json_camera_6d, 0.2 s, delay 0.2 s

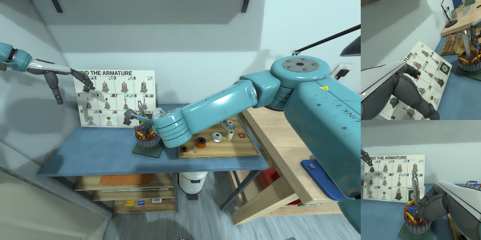R -132 24 450, -66 44 61, 23 -65 72, 0, tips 15 38 124, 16 53 126, 7 45 63. L -402 -103 467, 15 75 65, -57 60 -56, 96, tips 15 12 123, 21 -106 124, 4 -106 125. Base. Head -12 42. Camera 1303, 0 -74 -67
{"right": {"position": [-0.132, 0.024, 0.450], "rotation": [-0.715, -0.615, -0.333, 0.225, -0.653, 0.723], "gripper": 0.000, "thumb": [0.015, 0.038, 0.124], "index": [0.016, 0.053, 0.126], "middle": [0.007, 0.045, 0.063]}, "left": {"position": [-0.402, -0.103, 0.467], "rotation": [0.807, 0.284, -0.517, -0.571, 0.598, -0.562], "gripper": 0.096, "thumb": [0.015, 0.012, 0.123], "index": [0.021, -0.106, 0.124], "middle": [0.004, -0.106, 0.125]}, "base": [0.000, 0.000, 0.000], "head": [-0.209, 0.734]}

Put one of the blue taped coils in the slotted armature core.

{"right": {"position": [-0.132, 0.044, 0.469], "rotation": [-0.714, -0.613, -0.339, 0.224, -0.659, 0.718], "gripper": 0.000, "thumb": [0.016, 0.045, 0.122], "index": [0.018, 0.045, 0.122], "middle": [0.007, 0.045, 0.063]}, "left": {"position": [-0.402, -0.103, 0.466], "rotation": [0.807, 0.284, -0.517, -0.571, 0.598, -0.562], "gripper": 0.096, "thumb": [0.015, 0.012, 0.123], "index": [0.021, -0.106, 0.124], "middle": [0.004, -0.106, 0.125]}, "base": [0.000, 0.000, 0.000], "head": [-0.209, 0.734]}
